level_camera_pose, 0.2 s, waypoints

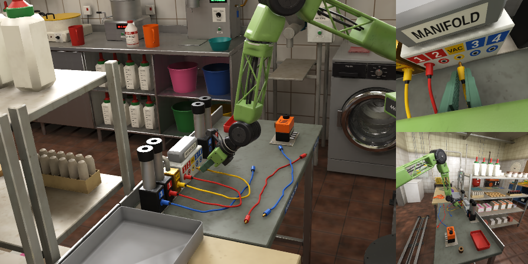R -40 802 1521, -65 71 28, 40 0 92, 13. Base. Camera 845, -3 39 92, 100 7 0
R490701630435571528540500592013 B500500500

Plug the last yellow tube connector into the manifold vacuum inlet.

R488701631435571528540500592000
